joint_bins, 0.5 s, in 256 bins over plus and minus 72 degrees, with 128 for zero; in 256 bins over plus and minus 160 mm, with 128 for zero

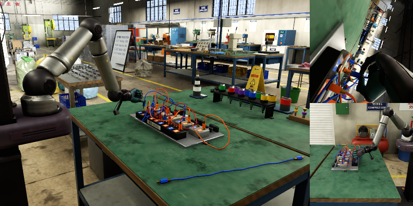R joints -27 56 -3 103 6 -54 -79, 659 225 111, 90 -30 -31, 31 95 -1, 0, tips 16 37 106, 21 54 108, 7 45 62, -10 43 56, -22 42 51. Torso joints 722. Base. Camera -91 -1014 510, 53 80 -27, 84 -55 0

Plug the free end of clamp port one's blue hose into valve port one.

128 131 128 126 128 127 128 1 128 128 128 128 128 128 128 128 128 128 128 128 128 128 128 128 128 128 128
